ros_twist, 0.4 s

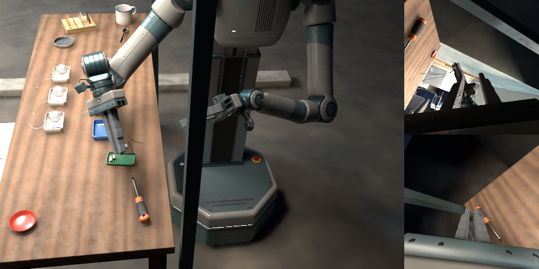R 577 -489 223, 68 22 -70, -44 -64 -63, 11. L 518 -279 273, 45 -89 9, 48 33 82, 40. Camera 1546 -446 1148, -73 15 -67, 15 99 6

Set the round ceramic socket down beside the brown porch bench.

right_twist: {linear: {x: -0.081, y: -0.137, z: -0.062}, angular: {x: -0.64, y: 0.09, z: 0.36}}
right_gripper: {position: 0.000}
left_twist: {linear: {x: 0.000, y: 0.001, z: 0.000}, angular: {x: 0.00, y: 0.00, z: 0.00}}
left_gripper: {position: 0.040}
